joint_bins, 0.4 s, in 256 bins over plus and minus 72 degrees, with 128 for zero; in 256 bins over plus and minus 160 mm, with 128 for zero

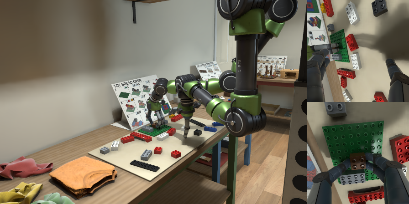R joints -26 26 66 -20 -60 -145, 624 15 842, -5 0 -100, -100 6 5, 26, tips 0 -21 145, 12 22 147, -12 22 147. L joints -23 -10 120 3 -112 0, 434 62 900, 54 -28 -79, -74 29 -61, 126, tips 0 73 146, 12 -71 147, -12 -71 147. Torso joints 676. Base. Camera -192 996 1317, 62 -74 -26, -77 -63 -4

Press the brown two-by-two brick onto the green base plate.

128 129 126 128 129 128 23 128 128 128 128 128 128 128 128 128 128 128 128 128 128 128 183 128 117 128 128 140 128 128 140 128 128 128 128 128
